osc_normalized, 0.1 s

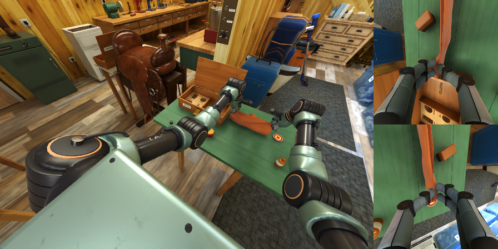R 763 -97 128, 45 14 -88, 89 2 46, 0, tips 0 -8 147, 12 8 148, -12 8 148. L 759 121 128, 46 -13 -88, -89 -1 -46, 0, tips 0 10 147, 12 -7 148, -12 -6 147. Base. Camera 108 54 660, 53 36 -77, 57 -82 1

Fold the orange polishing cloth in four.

[-0.081, -0.004, -0.043, -0.002, 0.071, 0.000, 1.00, 0.000, 0.000, 0.000, 0.000, 0.000, 0.000, 0.000, 0.000, 0.000, -0.082, -0.005, -0.044, -0.002, 0.070, -0.001, 1.00, 0.000, 0.000, 0.000, 0.000, 0.000, 0.000, 0.000, 0.000, 0.000, 0.000, 0.000, 0.000]
